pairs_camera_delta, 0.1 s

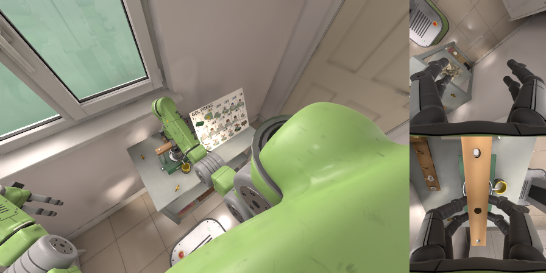R -167 33 794, 0 59 80, 61 64 -47, 29, tips 18 -22 145, 18 23 145, -18 23 145, -18 -22 145. L -617 262 546, 0 59 81, -99 -8 6, 107, tips 18 62 147, 18 -61 147, -18 -62 147, -18 62 146. Base. Camera 854, 0 -59 -81

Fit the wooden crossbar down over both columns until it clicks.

R: position x=+0 y=+9 z=+12 rotation rx=+0.1 ry=+0.1 rz=-0.1 grip=-15 thumb thumb_x=+0 thumb_y=+29 thumb_z=-14 index index_x=+1 index_y=-41 index_z=-22 middle middle_x=+1 middle_y=-41 middle_z=-23 ring ring_x=+1 ring_y=+41 ring_z=-23 | L: position x=+0 y=+0 z=+0 grip=+1 thumb thumb_x=+0 thumb_y=+1 thumb_z=+0 index index_x=+0 index_y=+0 index_z=+0 middle middle_x=+0 middle_y=+0 middle_z=+0 ring ring_x=+0 ring_y=+0 ring_z=+0 | base forward=+0 left=+0 turn_left=+0.0
